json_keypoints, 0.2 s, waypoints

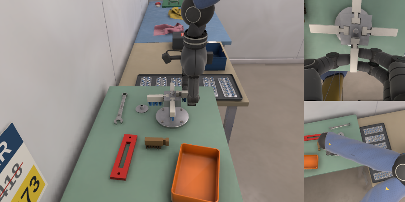R 511 -529 961, -2 -5 -100, -37 -93 5, 8, tips 0 -17 158, 15 13 160, -15 13 160. Base. Camera 767 -34 1360, -21 -78 -59, -96 29 -5
{"arm": {"points": [513.1, -523.4, 1080.7, 515.7, -516.4, 960.2, 505.4, -542.3, 961.7], "thumb": [0.0, -17.2, 157.6], "index": [15.2, 13.0, 159.6], "middle": [-15.2, 13.3, 159.7]}, "base": [0.0, 0.0, 0.000]}

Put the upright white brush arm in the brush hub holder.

{"arm": {"points": [512.5, -523.4, 1073.1, 513.6, -520.1, 952.8, 506.2, -538.6, 953.9], "thumb": [0.0, -5.0, 151.4], "index": [15.2, 0.3, 152.7], "middle": [-15.2, 2.3, 153.4]}, "base": [0.0, 0.1, 0.000]}
